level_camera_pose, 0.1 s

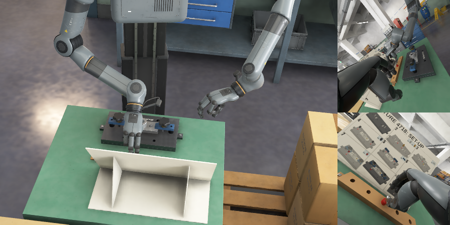R -64 1274 1213, -3 96 -28, -8 -28 -96, 27, tips 17 25 124, 25 69 125, 6 69 124, -13 40 67. L 213 1202 1346, -32 94 -13, 87 34 34, 45, tips 17 -16 123, 26 -77 125, 6 -77 125, -13 -40 67. Base. Camera 1350, 3 67 74, 100 -5 0
R484819553497596472492472404027t500500500i500500500m500500500r500500500 L553801586468594487587534534045t500500500i500500500m500500500r500500500 B500500500

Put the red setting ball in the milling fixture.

R484823553499596471494471405027 L553801587r500500499
